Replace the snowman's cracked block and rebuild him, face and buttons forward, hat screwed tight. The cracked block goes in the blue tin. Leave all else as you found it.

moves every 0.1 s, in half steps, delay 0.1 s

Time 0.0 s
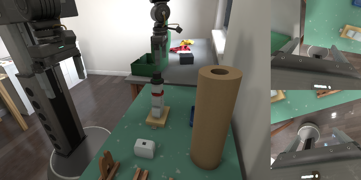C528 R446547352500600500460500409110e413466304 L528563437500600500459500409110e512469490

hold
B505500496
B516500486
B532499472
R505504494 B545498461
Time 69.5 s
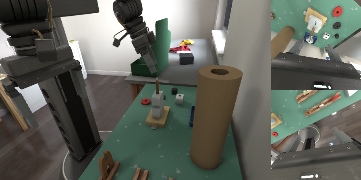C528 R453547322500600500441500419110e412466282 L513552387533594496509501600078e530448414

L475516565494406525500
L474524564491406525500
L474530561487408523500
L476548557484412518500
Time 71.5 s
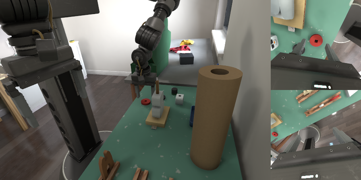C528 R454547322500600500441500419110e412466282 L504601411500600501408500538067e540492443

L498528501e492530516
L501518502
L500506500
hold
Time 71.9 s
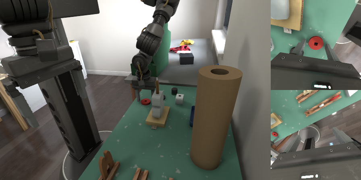C528 R454547322500600500441500419110e412466282 L504606411500600500408500538067e538498445

L499500498498500501460
L500500500498500501460
L500500503500500500460
L498500501500500500460
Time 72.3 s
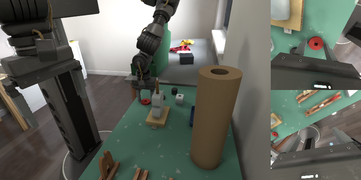C528 R454547322500600500441500419110e412466282 L503606411500600500408500538051e538498446

L499500498500500500490
L500500500500500500490
L500498500500500500490
L500488500500500500490
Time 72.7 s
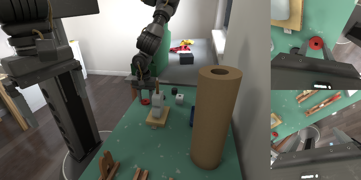C528 R454547322500600500441500419110e412466282 L503606411500600500408500538046e538498446

L500472500
L500444500
L500420500
L500402497e524432489
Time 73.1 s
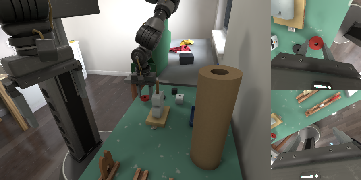C528 R454547322500600500441500419110e412466282 L503598411500600500408500538046e540495446

L504396495e523422484
L506392482e518420481
L511396471e513418477
L516404455
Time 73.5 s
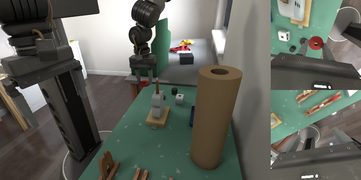C528 R454547322500600500441500419110e412466282 L504577409500600499408500538046e545480444

L523412442
L528422428500502500500
L530430421
L530440421
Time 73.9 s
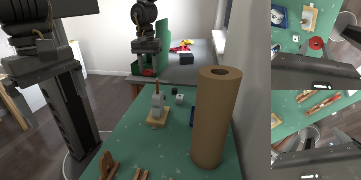C528 R454547322500600500441500419110e412466282 L509559396500600500408500539046e545465438

L528450425
L521476443500502500500
L516502459
L508522481
